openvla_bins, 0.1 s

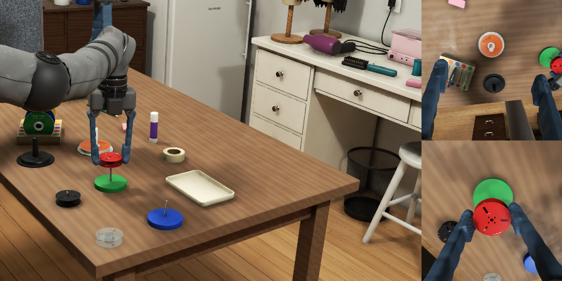R -229 36 1483, -8 93 36, 95 -3 30, 50. L -269 -233 1611, -7 93 37, 35 37 -86, 124. Camera 680, 7 -93 -37

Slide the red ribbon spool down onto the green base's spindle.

128 128 128 128 128 128 100 128 128 128 128 128 128 255
